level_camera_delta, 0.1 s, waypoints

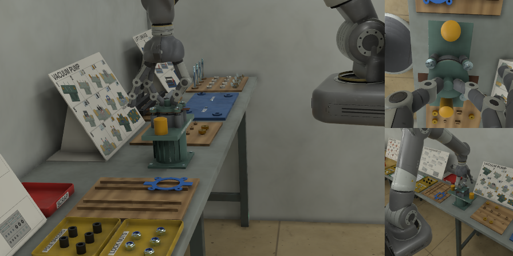R -91 352 1568, 0 100 0, -98 0 19, 13, tips 0 -21 175, 30 94 177, 0 16 178, -30 96 176. Base. Camera 541, -2 27 96, 100 6 0

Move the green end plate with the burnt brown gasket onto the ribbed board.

R500494500500500500488t500515494i500500500m500478489r500500500 B500500500
